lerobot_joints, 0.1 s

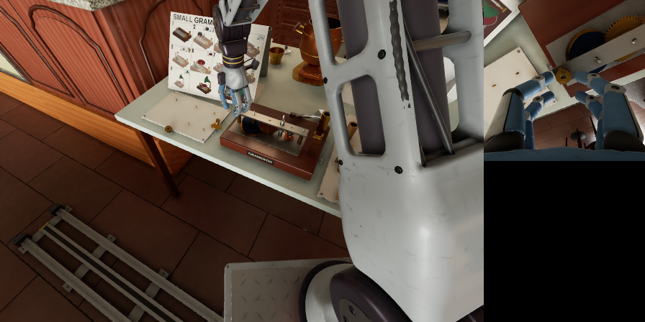R joints -18 38 93 0 50 163, 877 184 114, -1 -1 -100, -82 -57 1, 32, tips 19 -24 147, 18 24 146, -18 26 146, -18 -26 147. Torso joints 339. Base. Head -3 53. Camera 310 187 554, 61 -3 -79, -4 -100 0
{"j1.pos": -18.0, "j2.pos": 38.0, "j3.pos": 92.8, "j4.pos": -0.4, "j5.pos": 49.8, "j6.pos": 163.3, "grip.pos": 26, "thumb_x.pos": 18.6, "thumb_y.pos": -24.1, "thumb_z.pos": 146.7, "index_x.pos": 18.4, "index_y.pos": 24.3, "index_z.pos": 146.4, "middle_x.pos": -18.4, "middle_y.pos": 25.7, "middle_z.pos": 146.3, "ring_x.pos": -18.4, "ring_y.pos": -25.6, "ring_z.pos": 146.6, "t1.pos": 338.7, "forward.pos": 0.0, "left.pos": 0.0, "turn_left.pos": 0.0, "pan.pos": -2.5, "tilt.pos": 52.6}

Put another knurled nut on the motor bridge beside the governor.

{"j1.pos": -18.0, "j2.pos": 37.8, "j3.pos": 92.7, "j4.pos": -0.4, "j5.pos": 50.1, "j6.pos": 163.3, "grip.pos": 25, "thumb_x.pos": 18.6, "thumb_y.pos": -24.5, "thumb_z.pos": 146.8, "index_x.pos": 18.4, "index_y.pos": 24.1, "index_z.pos": 146.3, "middle_x.pos": -18.4, "middle_y.pos": 25.1, "middle_z.pos": 146.3, "ring_x.pos": -18.4, "ring_y.pos": -24.6, "ring_z.pos": 146.6, "t1.pos": 338.7, "forward.pos": 0.0, "left.pos": 0.1, "turn_left.pos": 0.0, "pan.pos": -2.5, "tilt.pos": 52.6}
